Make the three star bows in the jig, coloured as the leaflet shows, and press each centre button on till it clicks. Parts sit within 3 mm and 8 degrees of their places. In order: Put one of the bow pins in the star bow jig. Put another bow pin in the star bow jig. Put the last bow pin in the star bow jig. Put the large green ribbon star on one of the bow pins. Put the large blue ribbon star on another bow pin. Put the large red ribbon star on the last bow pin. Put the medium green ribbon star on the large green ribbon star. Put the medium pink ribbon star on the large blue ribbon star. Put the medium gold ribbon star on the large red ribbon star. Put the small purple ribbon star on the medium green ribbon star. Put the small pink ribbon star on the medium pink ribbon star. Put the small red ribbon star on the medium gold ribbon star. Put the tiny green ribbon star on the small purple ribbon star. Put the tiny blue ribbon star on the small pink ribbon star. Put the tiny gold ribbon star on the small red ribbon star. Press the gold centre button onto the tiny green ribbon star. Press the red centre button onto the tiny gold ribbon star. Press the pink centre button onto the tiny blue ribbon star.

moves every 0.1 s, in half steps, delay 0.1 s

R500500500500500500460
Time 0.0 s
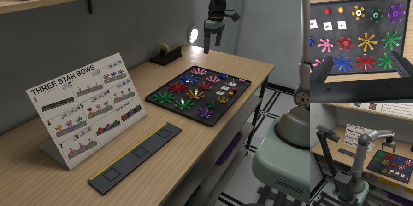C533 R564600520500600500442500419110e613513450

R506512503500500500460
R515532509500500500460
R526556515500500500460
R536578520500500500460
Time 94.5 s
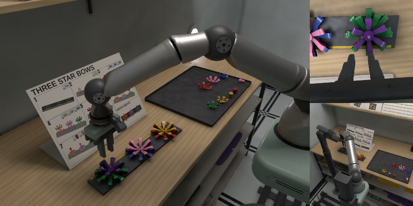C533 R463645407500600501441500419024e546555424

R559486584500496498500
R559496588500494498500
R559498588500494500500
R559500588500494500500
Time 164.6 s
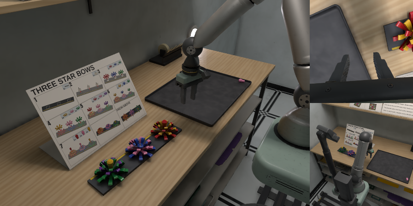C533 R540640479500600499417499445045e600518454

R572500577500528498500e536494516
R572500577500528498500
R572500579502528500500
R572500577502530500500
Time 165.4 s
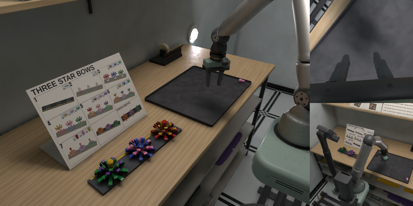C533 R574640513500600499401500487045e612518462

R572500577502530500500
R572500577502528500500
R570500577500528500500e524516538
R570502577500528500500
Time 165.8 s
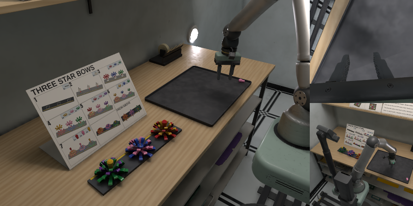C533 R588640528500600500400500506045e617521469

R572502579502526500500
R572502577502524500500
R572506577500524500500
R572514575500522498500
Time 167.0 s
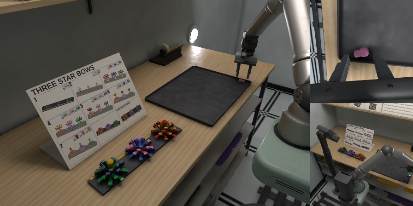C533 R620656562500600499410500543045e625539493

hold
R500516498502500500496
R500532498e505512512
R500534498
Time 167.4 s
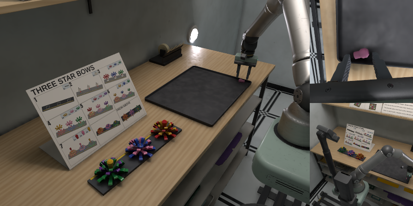C533 R620659562500600500410500543041e626540495

R500528498
R500516498
R500506500
hold
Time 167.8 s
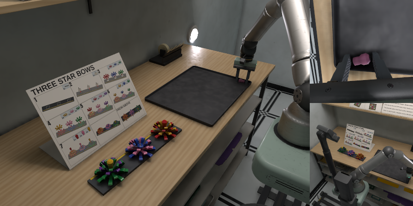C533 R620663561500600500410500544041e626542496

R498500500500500500485
hold
hold
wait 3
R495494490
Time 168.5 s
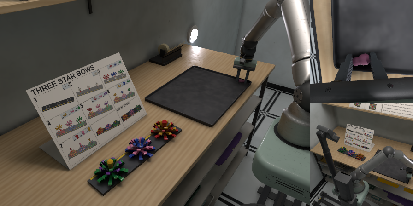C533 R620663561500600500410500544032e626542496

R488492483
R486498481
R490506483
R495506490
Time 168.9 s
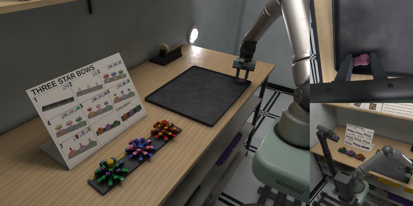C533 R618662558500600500410500543032e624540494

R498502498498502500510
R500500500
R500500500500500500500
hold
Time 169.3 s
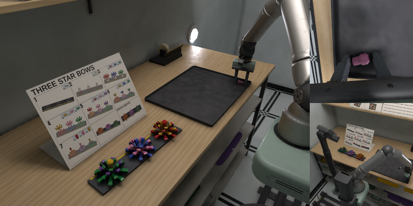C533 R617663557500600500410500544042e624540494

hold
hold
R500480500
R500462500500502498500
R500466500499518492500
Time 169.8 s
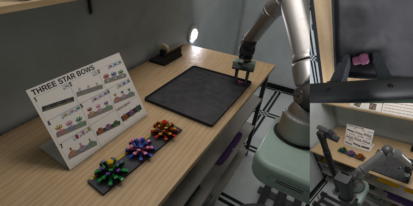C533 R617659557501600500411501545042e624538492

R498480500499536486500
R496486500500546482500
R498488500502548480500
R496492502504548479500
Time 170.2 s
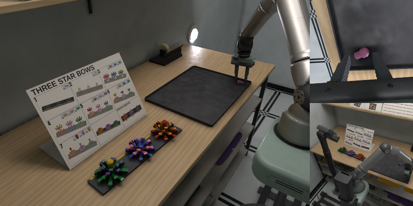C533 R617655557511599498427509567042e613537491

R494494503504546479500
R492496501506546479500
R492498501508546479488
R492498501510546479500e452520499
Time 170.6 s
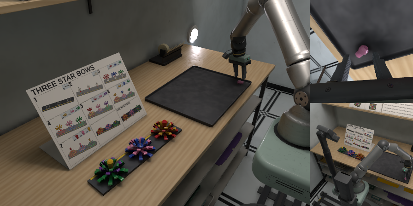C533 R616654558525597495458516589040e601541490

R492498501512544479500e454522499
R490500503514544476500e449526497
R490502503516544476500e447530497
R490502501516540478500e451530497
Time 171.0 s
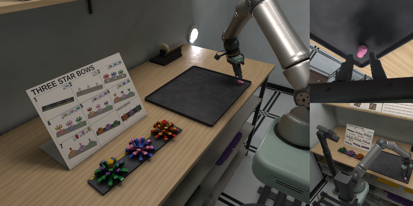C533 R614654558539592492493511599030e590547490

R490502501514534482500e457530496
R492506501511524487500
R496510500507516491500
hold
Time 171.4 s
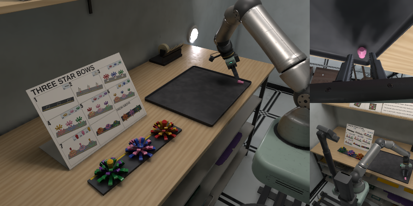C533 R612655559548587491517501598030e583552490

hold
R500500500
hold
R502502500
R510516499500502500500
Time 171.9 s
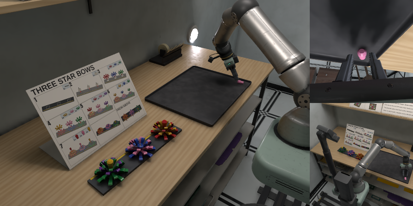C533 R612655559549587490519500598030e583553490

R518530498
R518532498
R516524498
R510514499
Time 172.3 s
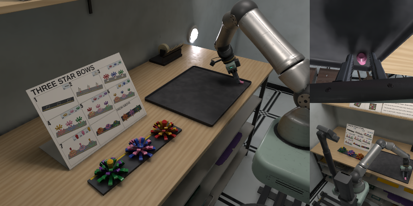C533 R616662558549587490520500598030e583556492

hold
hold
R498500500500500500470
hold
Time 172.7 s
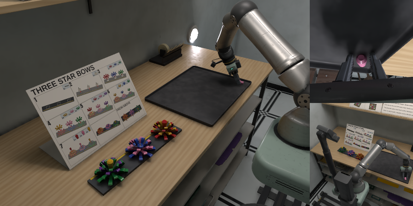C533 R616662558549587490520500598020e583556493

R500500500
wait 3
R500478500
R498452496
R486428485498500504500
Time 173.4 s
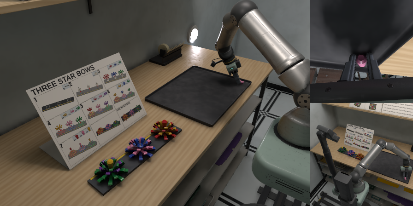C533 R616659558549587490520500598020e583553491

R473418471495498509500
R455428450493496511500
R439448434489494513500
R428468425489494515500
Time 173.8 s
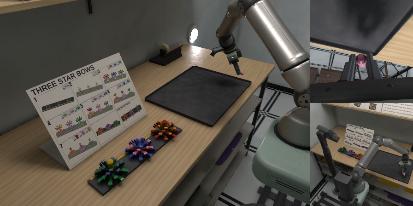C533 R606642548542590487516506598020e586539480

R426482421490496517500
R423492419488494519500e516462460
R423496417488492521500
R425496417488492523500
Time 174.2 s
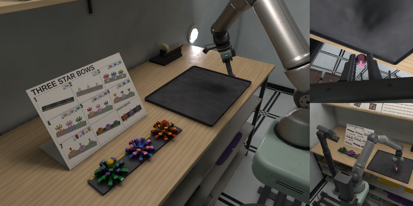C533 R591639532531594483511514598020e588530469

R423496417487492525500
R423496417487492527500
R423496415489492527500
R421496416491490527500
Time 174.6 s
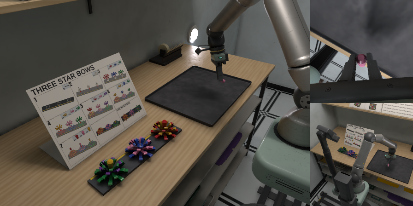C533 R574638514514596476500524597020e592524461

R421496418491490529500
R423494417491490531500
R425494417491490533500
R425496417491490531500
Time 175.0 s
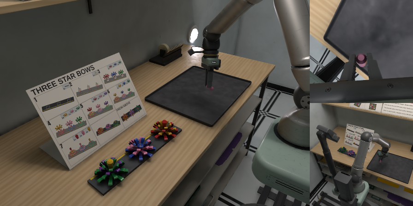C533 R556637495494595471487528595020e596520455

R423496415493490531500
R423496415495490533500
R425496415495490533500
R425496417495492533500
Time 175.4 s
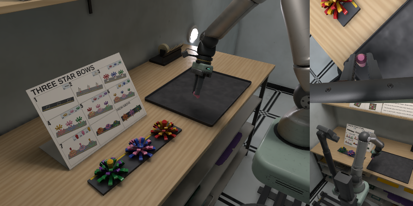C533 R539636477475590466472527592020e597518451

R423496417497492532500
R425496417499492530500
R425498417499494530500
R425498417499494530500
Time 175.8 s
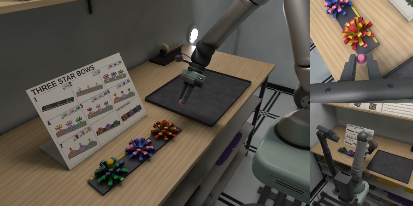C533 R520635456455581462460519590020e596518450

R425498419501494528500
R425498419501496526500
R425500419500496524500
R425504419502496524500
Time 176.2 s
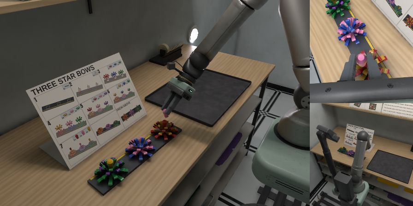C533 R505635440443572461454511588020e590521451

R428510421502498522500
R434520428502498518500
R442532440501498514500
R462538462501500510500
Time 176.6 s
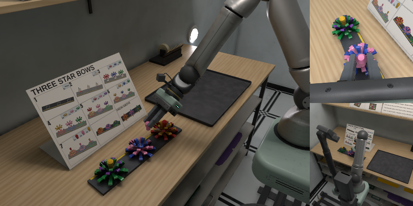C533 R490638424434564460450503587020e578527450

R482536484501500506500
R494522497500500504500
hold
hold
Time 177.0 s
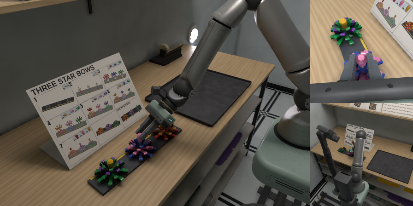C533 R486644420431561460450500587020e572531449

hold
R500502500
R502504500
R502508500
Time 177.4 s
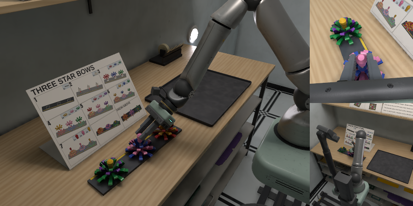C533 R486644420431561461450500587020e572531449

R502510500
R500510500
R500508500
R500508500
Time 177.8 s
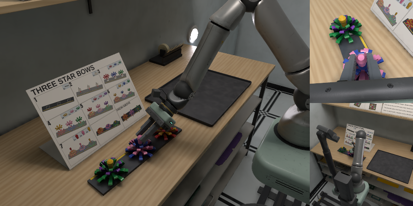C533 R486646420431561460450500587020e571532449

R500510500
R500510500
R500508500
R500508500
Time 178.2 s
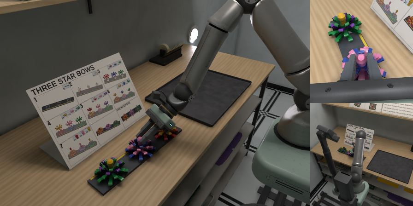C533 R486648420431561461450500587020e569533449

R500510500
R500512500
hold
R502510500
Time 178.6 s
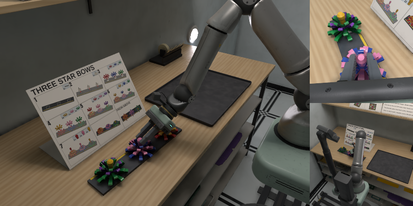C533 R486649420431560460450500587020e569534449

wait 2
R502506500
R502502500502500498510
R500502500502500498508
hold
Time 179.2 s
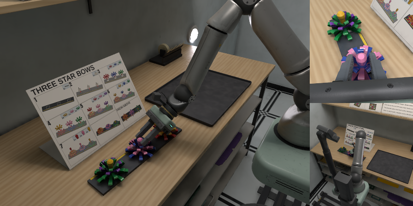C533 R486649420431561461450500587028e569534449

hold
hold
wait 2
R500482500
R502460500
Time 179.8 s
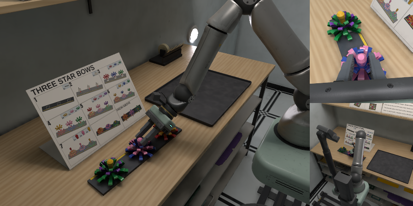C533 R486648420431561461450500587028e570533449

R504436498502500498500
R504422498503500494540e562456500
R509434493505500489540e559462502
R513456493507500485540
